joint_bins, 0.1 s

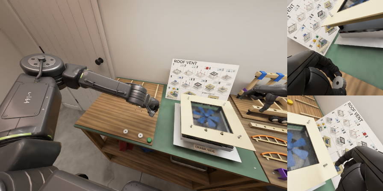R joints 119 73 -112 93 110 -60 -19, 537 -364 228, 0 0 -100, 82 57 0, 46, tips 13 -1 105, 13 79 105, 5 36 62, -8 34 55, -18 33 50. L joints 107 40 -115 125 56 -53 69, 462 58 117, 0 1 -100, -86 51 1, 18, tips 13 -23 104, 20 -53 105, 5 -54 105, -8 -33 49, -18 -33 44. Torso joints 726. Base. Camera 134 21 542, 71 19 -68, 26 -97 0

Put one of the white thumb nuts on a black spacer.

128 128 128 128 128 128 128 145 128 128 128 128 128 128 128 128 128 128 128 128 128 128 128 129 112 136 123 134 120 136 11 128 128 128 128 128 128 128 128 128 128 128 128 128 128 128 128 128 128 128
